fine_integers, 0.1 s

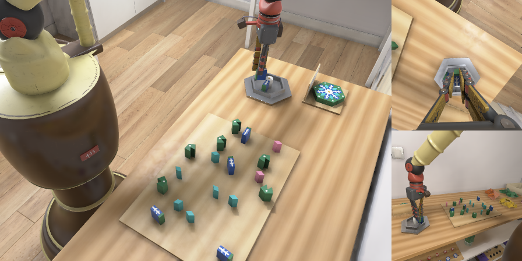R 366 600 94, 0 0 -100, -70 71 0, 13. Camera 855 -209 773, -47 48 -74, 71 70 1
36634,60042,9380,-11944,29045,19,1339

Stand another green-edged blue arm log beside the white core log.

36732,60144,8383,-11949,29041,18,0
